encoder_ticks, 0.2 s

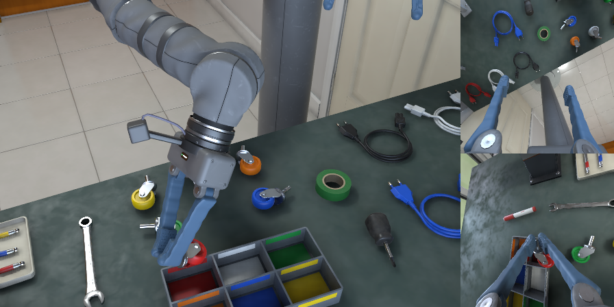R joints 69 18 -73 65 62 -98 -45, 763 -196 885, 51 -31 -80, -78 -57 -28, 6. L joints 97 35 -78 119 -121 126 -150, 403 101 1087, 0 0 -100, -21 -98 0, 124. Camera 1138 -81 1413, -74 -5 -67, -6 100 -1
2830,2258,1219,2793,2753,935,1536,6,3157,2441,1165,3407,670,3487,340,124

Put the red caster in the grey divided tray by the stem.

2833,2224,1211,2722,2726,988,1503,0,3156,2441,1165,3407,671,3487,340,124
